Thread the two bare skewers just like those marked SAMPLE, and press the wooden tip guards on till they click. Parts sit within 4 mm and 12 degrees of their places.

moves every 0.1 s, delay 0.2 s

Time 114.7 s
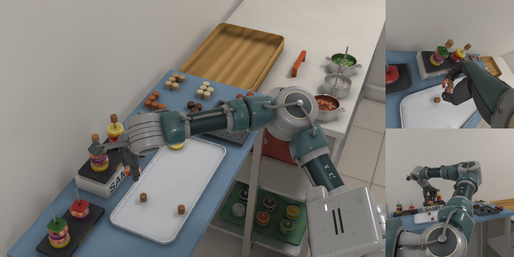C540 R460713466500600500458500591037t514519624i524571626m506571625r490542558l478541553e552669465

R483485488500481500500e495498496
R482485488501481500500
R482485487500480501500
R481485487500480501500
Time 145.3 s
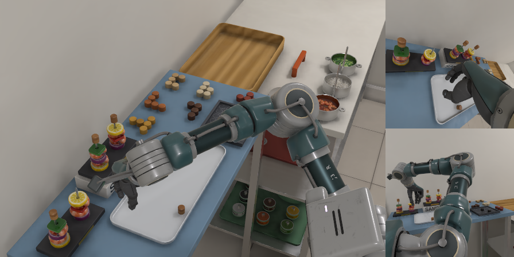C540 R467712442499600500459500591026t515526624i524567625m506567625r490540566l479539559e552661458

R540511513500520499500e519501509
R542513513500520499500e521502510
R543515513500519499500
R536517511500514499500
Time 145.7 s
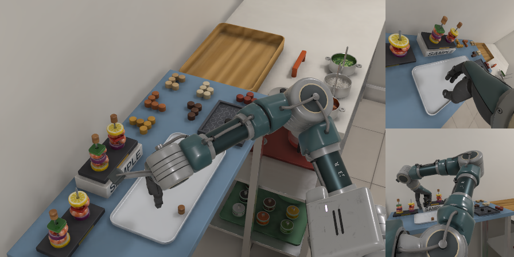C540 R481716447499600500483500598026t515526624i524567625m506567625r490541566l479539559e558660461

R522519506500507500500
R509516502
R502508499500500499500
hold
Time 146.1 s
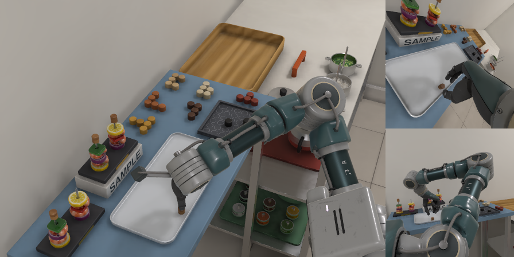C540 R493724451499600500499500600026t515526624i524567625m506567625r490541566l479539559e565664466

hold
hold
hold
R499506499
R498511499
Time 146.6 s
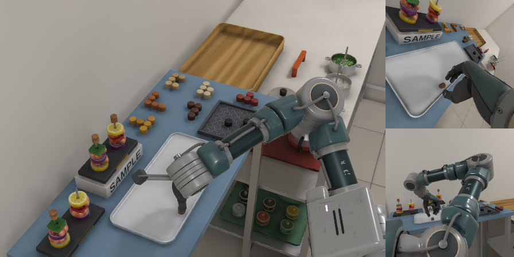C540 R493724451500600500499500600026t515526624i524567625m506567625r490541566l479539559e565664466

R498513499
R499510499
R500508499
R500507499
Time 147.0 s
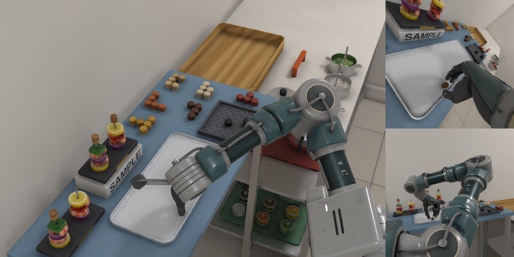C540 R492728451500600500499500600026t515526624i524567625m506567625r490541566l479539559e564665467

hold
R501502498
R501500498
hold
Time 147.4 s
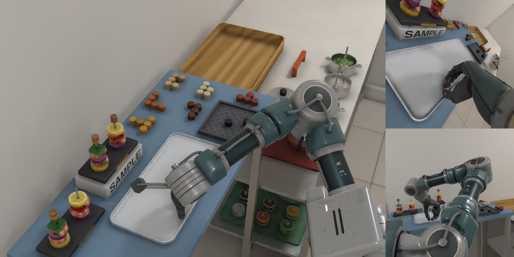C540 R492731451500600500499500600026t515526624i524567625m506567625r490541566l479539559e563666467

hold
Rt500505500i500495500m500496500
R500500499
Rt500505500i500495500m500496500
R500499499t500505500i500496500m500496500
